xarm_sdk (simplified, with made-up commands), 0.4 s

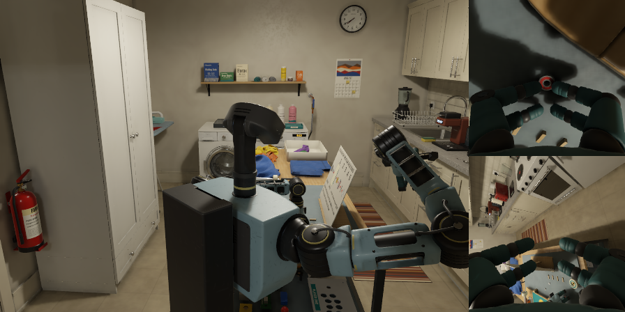R 541 -228 392, 79 0 -61, -57 -36 -74, 30, tips 19 -23 109, 19 23 109, -19 23 109, -19 -23 109. L 534 223 10, 0 0 -100, 26 97 0, 11, tips 19 13 110, 19 -14 110, -19 -12 109, -19 13 109. Base. Camera -523 -665 738, 61 75 -26, 77 -63 -1
right.set_servo_cartesian([540.6, -228.2, 391.8, -129.6, -16.7, -76.5])
right.set_gripper_position(228)
right.move_thumb(18.6, -22.9, 108.8)
right.move_index(18.6, 23.3, 109.1)
right.move_middle(-18.6, 23.2, 109.2)
right.move_ring(-18.6, -23.0, 108.9)
left.set_servo_cartesian([533.5, 223.2, 10.1, 180.0, 0.3, 165.1])
left.set_gripper_position(86)
left.move_thumb(18.6, 13.4, 109.7)
left.move_index(18.6, -14.2, 109.5)
left.move_middle(-18.6, -12.2, 109.0)
left.move_ring(-18.6, 12.5, 109.1)
base.move(0.0, 0.0, 0.0)

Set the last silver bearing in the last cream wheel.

right.set_servo_cartesian([540.9, -228.1, 391.6, -129.6, -16.7, -76.5])
right.set_gripper_position(231)
right.move_thumb(18.6, -22.8, 108.4)
right.move_index(18.6, 23.2, 109.2)
right.move_middle(-18.6, 23.5, 109.8)
right.move_ring(-18.6, -23.3, 109.0)
left.set_servo_cartesian([533.6, 223.0, 8.5, 180.0, 0.3, 165.1])
left.set_gripper_position(103)
left.move_thumb(18.6, 14.7, 108.5)
left.move_index(18.6, -15.2, 108.5)
left.move_middle(-18.6, -4.5, 108.9)
left.move_ring(-18.6, 4.8, 109.1)
base.move(0.0, 0.1, 0.0)
